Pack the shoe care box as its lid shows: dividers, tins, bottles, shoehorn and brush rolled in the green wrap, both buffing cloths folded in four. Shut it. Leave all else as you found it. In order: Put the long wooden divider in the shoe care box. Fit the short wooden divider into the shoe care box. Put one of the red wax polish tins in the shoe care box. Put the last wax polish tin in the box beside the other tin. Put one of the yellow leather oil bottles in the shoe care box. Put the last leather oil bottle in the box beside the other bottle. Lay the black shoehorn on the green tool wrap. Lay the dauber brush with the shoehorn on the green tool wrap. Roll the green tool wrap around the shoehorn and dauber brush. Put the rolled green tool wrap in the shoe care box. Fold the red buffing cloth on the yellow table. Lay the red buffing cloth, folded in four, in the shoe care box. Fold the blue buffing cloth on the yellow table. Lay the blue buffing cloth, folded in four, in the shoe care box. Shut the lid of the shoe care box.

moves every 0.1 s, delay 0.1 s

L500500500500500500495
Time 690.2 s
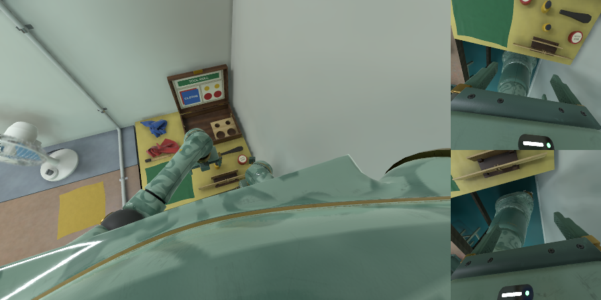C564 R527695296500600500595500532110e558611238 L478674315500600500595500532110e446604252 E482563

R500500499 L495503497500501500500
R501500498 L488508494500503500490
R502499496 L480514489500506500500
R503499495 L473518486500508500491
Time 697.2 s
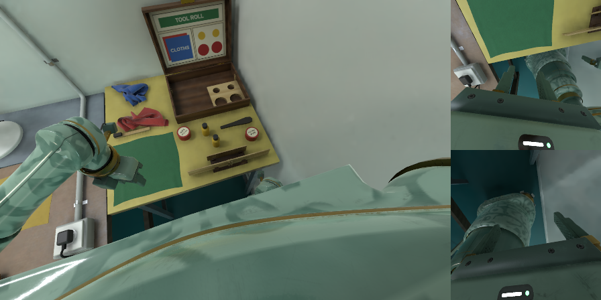C564 R534695282500600500595500532110e565607225 L436620284500600501599500489045e387585234 E482563

R501515500e500514500 L500501500e492504511
R500514500e500513501 Le493503510
R500513500e500512501 Le494502509
R500512500e501511501 Le495502509
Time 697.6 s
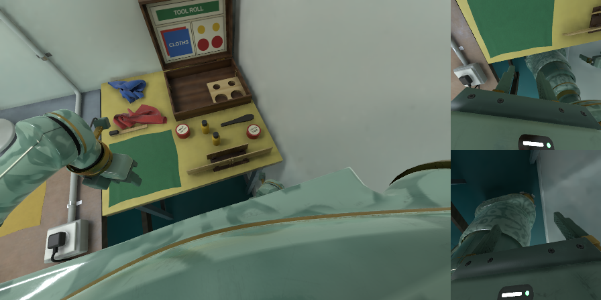C564 R535694280500600500595501532110e565607223 L436613282500600500599500489045e384580237 E482563

R500511500e501510501 L500500500e495502508
R500509500e500509500 Le496502507
R500508500e500507500
R500507499e500506500
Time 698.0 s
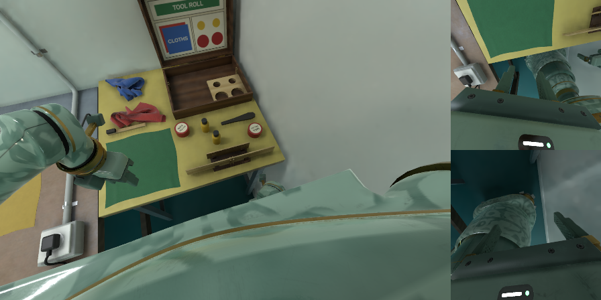C564 R535694278500600500595500532110e566606222 L437608281500600500599500489045e382576239 E482563

R500506500e500505500
R500504500e500504500
R500503500e500503500
R500502500e500502500
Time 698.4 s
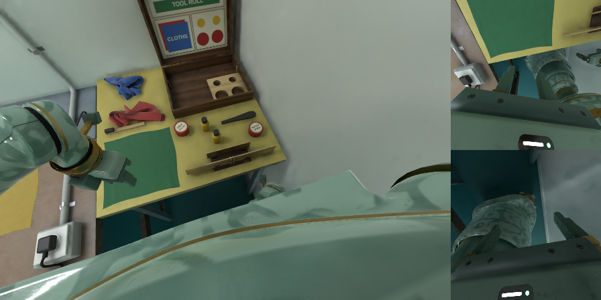C564 R536694278500600500595500532110e566606221 L437606280500600500599500489045e381574240 E482563

hold
hold
hold
B500500498
B501502492
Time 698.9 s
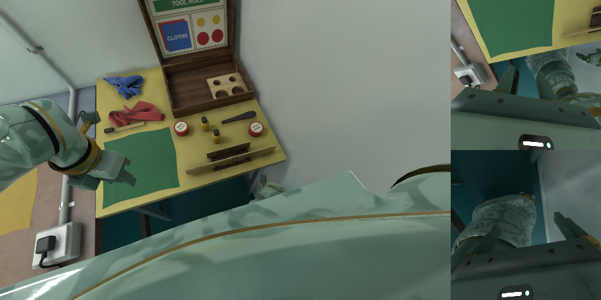C564 R536694278500600500595500532110e566606221 L437605280500600500599500489045e381573240 E482563

B502504482
B503505472
B505506463
B506508455
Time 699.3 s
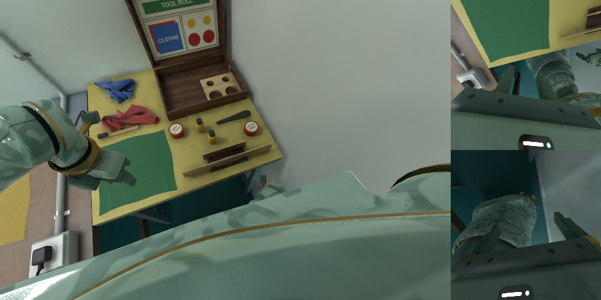C564 R536694278500600500595500532110e567606222 L437605280501600500599499489045e381573238 E482563

B507510447
B508511439
B508512433
B509513428
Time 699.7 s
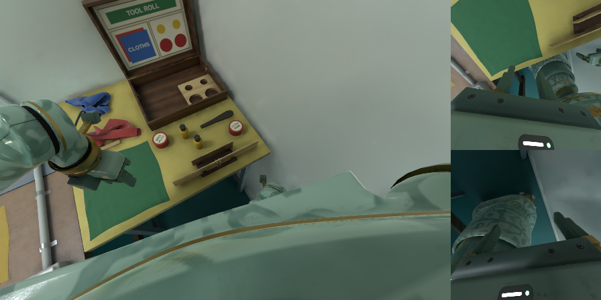C564 R536694278500600500595500532110e567606223 L437605280501600500599499489045e381573237 E482563

B510514423
B511515420
B511515418
B511514417
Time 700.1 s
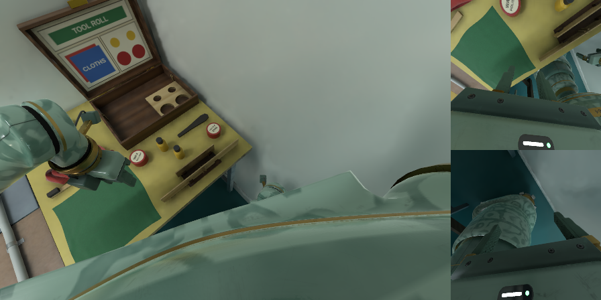C564 R536694278500600500595500532110e567606223 L437605280501600500599499489045e381573236 E482563

B511514417
B510515419
B510514422
B510513426
